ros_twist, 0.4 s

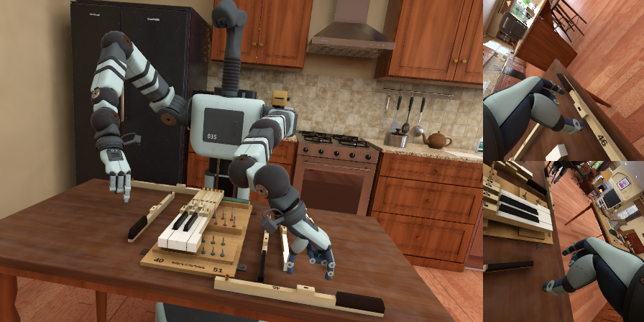R 512 -178 127, 0 1 -100, 71 70 0, 43, tips 12 1 104, 13 77 105, 6 36 62, -8 33 56. L 632 295 71, -1 0 -100, 1 -100 0, 43, tips 12 -2 104, 13 -77 105, 6 -37 62, -9 -34 55. Base. Camera 1175 195 410, -97 -11 -23, -13 99 10

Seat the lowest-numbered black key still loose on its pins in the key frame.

right_twist: {linear: {x: 0.000, y: 0.000, z: 0.000}, angular: {x: 0.00, y: 0.00, z: 0.00}}
right_gripper: {position: 0.042}
right_thumb: {thumb_x: 0.000, thumb_y: 0.000, thumb_z: 0.000}
right_index: {index_x: 0.000, index_y: 0.000, index_z: 0.000}
right_middle: {middle_x: 0.000, middle_y: 0.000, middle_z: 0.000}
right_ring: {ring_x: 0.000, ring_y: 0.000, ring_z: 0.000}
left_twist: {linear: {x: 0.000, y: -0.004, z: -0.047}, angular: {x: 0.00, y: -0.02, z: -0.02}}
left_gripper: {position: 0.029}
left_thumb: {thumb_x: 0.000, thumb_y: -0.026, thumb_z: 0.000}
left_index: {index_x: 0.000, index_y: 0.027, index_z: 0.000}
left_middle: {middle_x: 0.000, middle_y: 0.000, middle_z: 0.000}
left_ring: {ring_x: 0.000, ring_y: 0.000, ring_z: 0.000}
cmd_vel: {linear: {x: 0.000, y: 0.000}, angular: {z: 0.000}}
